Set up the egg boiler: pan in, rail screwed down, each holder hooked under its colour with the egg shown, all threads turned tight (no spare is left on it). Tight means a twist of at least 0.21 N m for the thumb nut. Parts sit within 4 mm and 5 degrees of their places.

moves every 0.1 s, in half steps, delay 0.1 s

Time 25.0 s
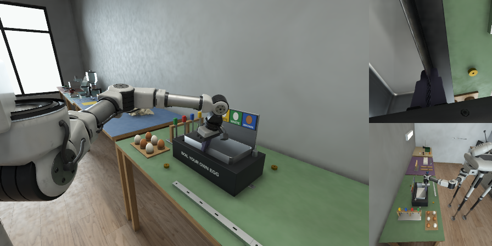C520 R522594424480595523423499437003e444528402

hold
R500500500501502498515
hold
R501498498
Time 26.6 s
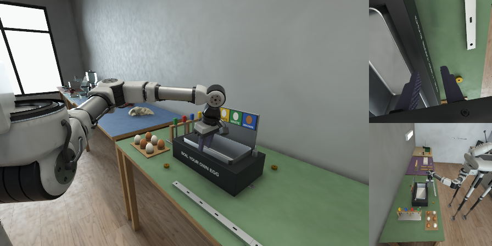C520 R519585401493598520423507437036e434525402

R486552371492500475500
R489564376492500475500
R490572382493500477500
R492568401494500482500
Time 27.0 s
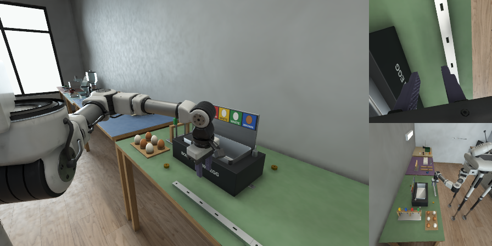C520 R517597375510598516425518436036e428535403

R495558432495500491500
R499540463497500495500
R500518484
R500504497500500500500
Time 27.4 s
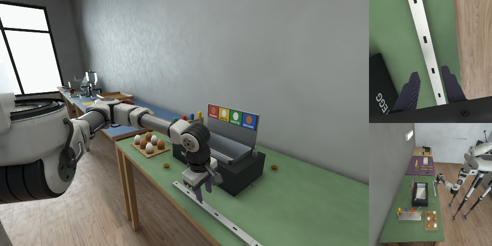C520 R516606365516598513426521436036e429541403

R500500500
R500500500
R502508501
R503526505
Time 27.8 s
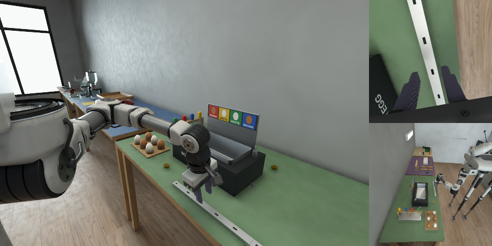C520 R516606365515598514426520436036e429541403

R505546509
R507558511
R508556509
R508544506
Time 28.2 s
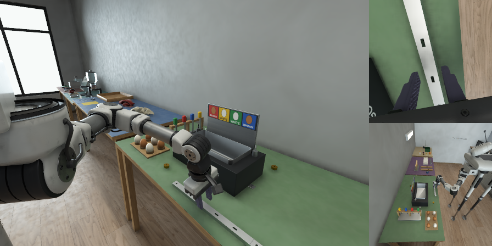C520 R517617367515598513426520436036e430546403

R505526504e501522498
R502510501e498514499
hold
hold
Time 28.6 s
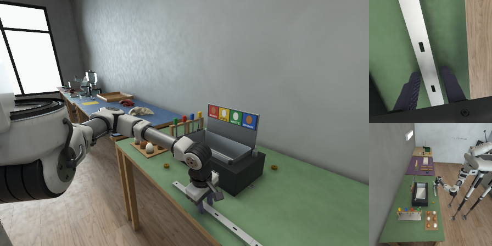C520 R518620367515598513426520436036e431549403

hold
hold
hold
R499502502
hold
hold
hold
R500500500500500500464
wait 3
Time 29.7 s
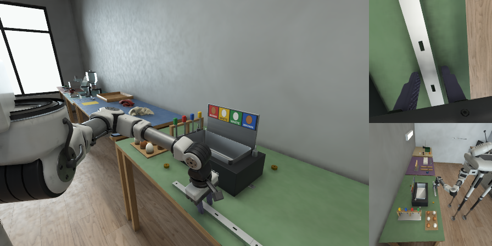C520 R518621367515598513426520436036e430549403

hold
hold
R500488500
R500470500
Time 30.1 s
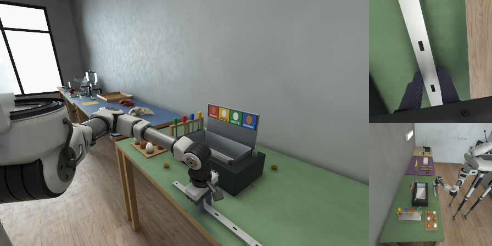C520 R518621367515598513426520436026e430549403

R503442512
R506416531
R512404553
R515406571
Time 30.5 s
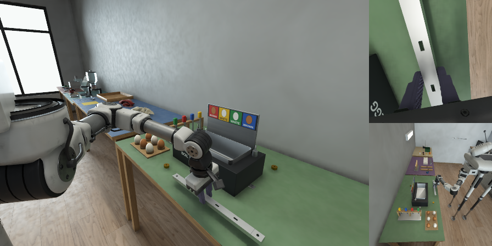C520 R519607372515598513426520436025e428540403

R516412582499502502500
R520416587
R523424593e502470497
R525430597502500501500e508478499
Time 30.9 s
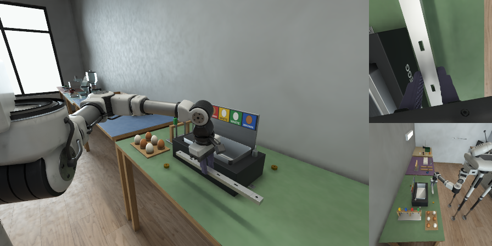C520 R523590389514598513425519436025e426532402

R528436599502502501500
R532440600
R537448601
R538454602500500500500
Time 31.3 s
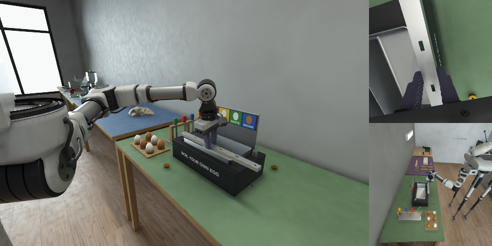C520 R529577410513598513424518437025e432527402

R542464605498502499500
R547476607
R552496601
R555522588
